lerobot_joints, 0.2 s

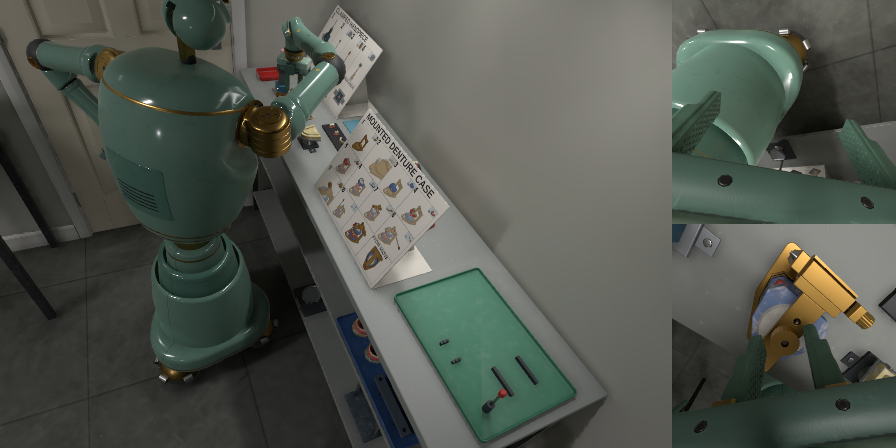R joints 109 5 -99 63 -113 105 13, 582 -20 958, 1 -1 -100, 19 -98 1, 35. L joints -18 86 -52 125 -156 33 -23, 113 339 650, -8 -26 -96, 96 24 -15, 110. Torso joints 260. Base. Camera -638 -720 1744, 65 24 -72, 45 -88 11
{"right_j1.pos": 109.0, "right_j2.pos": 5.5, "right_j3.pos": -98.6, "right_j4.pos": 63.4, "right_j5.pos": -113.4, "right_j6.pos": 105.4, "right_j7.pos": 13.0, "right_grip.pos": 32, "left_j1.pos": -17.5, "left_j2.pos": 85.5, "left_j3.pos": -51.7, "left_j4.pos": 125.4, "left_j5.pos": -155.5, "left_j6.pos": 32.5, "left_j7.pos": -22.6, "left_grip.pos": 100, "t1.pos": 260.1, "forward.pos": 0.0, "left.pos": 0.0, "turn_left.pos": 0.0}

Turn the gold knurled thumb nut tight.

{"right_j1.pos": 109.3, "right_j2.pos": 5.4, "right_j3.pos": -99.3, "right_j4.pos": 63.1, "right_j5.pos": -112.0, "right_j6.pos": 104.8, "right_j7.pos": -15.2, "right_grip.pos": 32, "left_j1.pos": -17.5, "left_j2.pos": 85.5, "left_j3.pos": -51.7, "left_j4.pos": 125.4, "left_j5.pos": -155.5, "left_j6.pos": 32.5, "left_j7.pos": -22.7, "left_grip.pos": 100, "t1.pos": 260.2, "forward.pos": 0.0, "left.pos": 0.0, "turn_left.pos": 0.0}
